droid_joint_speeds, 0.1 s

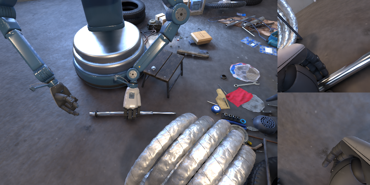R joints -1 45 -44 91 51 -20 146, 561 -227 168, 61 77 -20, -1 -24 -97, 37, tips 21 26 176, 22 107 178, 9 62 105, -14 57 94, -30 56 84. L joints 24 28 -84 75 -21 -37 98, 542 72 23, 5 -14 -99, -99 14 -6, 42, tips 21 -35 177, 30 -98 178, 5 -98 178, -17 -99 172, -39 -101 155. Torso joints 23. Camera 1190 78 1002, -64 8 -77, 15 99 -3

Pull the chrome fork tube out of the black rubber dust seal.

[0.00, 0.00, 0.00, 0.00, 0.00, 0.00, 0.00, 0.72, 0.000, 0.000, 0.000, 0.000, 0.000, 0.000, 0.000, 0.000, 0.000, 0.000, 0.000, 0.000, 0.000, 0.000, 0.000, 0.00, 0.00, 0.00, 0.00, 0.00, 0.00, 0.00, 0.77, 0.000, -0.010, 0.000, 0.000, 0.010, 0.000, 0.000, 0.010, 0.000, 0.000, 0.000, 0.000, 0.000, 0.000, 0.000, 0.000]
